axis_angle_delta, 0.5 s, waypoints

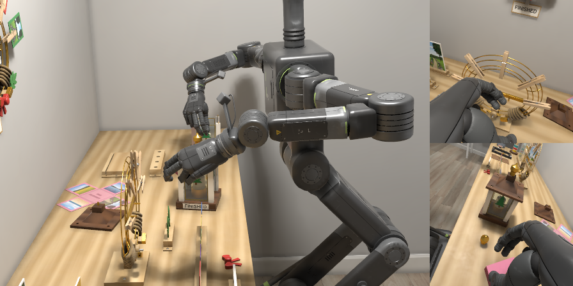R 273 -221 152, -25 12 -96, 33 94 3, 31, tips 15 24 124, 24 70 125, 7 70 125, -10 40 66, -21 39 59. L 360 419 249, 35 -62 -70, -87 -50 0, 49, tips 15 -15 124, 24 -79 125, 6 -79 125, -10 -40 66, -22 -39 59. Base. Camera 351 1711 752, -5 -95 -32, -100 6 -2

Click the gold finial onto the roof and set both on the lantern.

right position: 0.4 11.4 -7.7; rotation: -0.13 0.01 -0.99 13.8; gripper: 4.2; thumb: 0.1 -0.7 0.0; index: 0.0 0.7 0.0; middle: 0.0 0.7 0.0; little: 0.0 0.0 0.0
left position: 0.0 0.0 0.0; rotation: 0.06 -0.99 -0.16 0.1; gripper: 5.0; thumb: 0.0 0.0 0.0; index: 0.0 0.0 0.0; middle: 0.0 0.0 0.0; ring: 0.0 0.0 0.0; little: 0.0 0.0 0.0
base: 0.0 0.0 0.0
